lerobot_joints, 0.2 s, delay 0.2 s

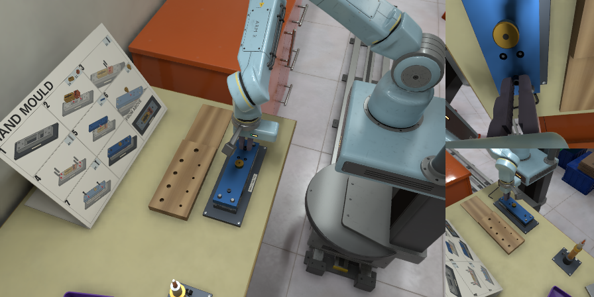R joints 5 58 68 113 135 -71 19, 427 293 808, 1 0 -100, 100 8 1, 7. Torso joints 430. Camera 289 852 1520, 21 -58 -79, -95 -33 -1
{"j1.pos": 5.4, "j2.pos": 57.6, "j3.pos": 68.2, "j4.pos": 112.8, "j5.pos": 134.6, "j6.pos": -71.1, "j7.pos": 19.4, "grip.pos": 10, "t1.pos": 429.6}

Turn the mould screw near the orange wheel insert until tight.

{"j1.pos": 0.4, "j2.pos": 49.3, "j3.pos": 56.5, "j4.pos": 113.2, "j5.pos": 140.3, "j6.pos": -58.7, "j7.pos": 56.7, "grip.pos": 1, "t1.pos": 428.9}
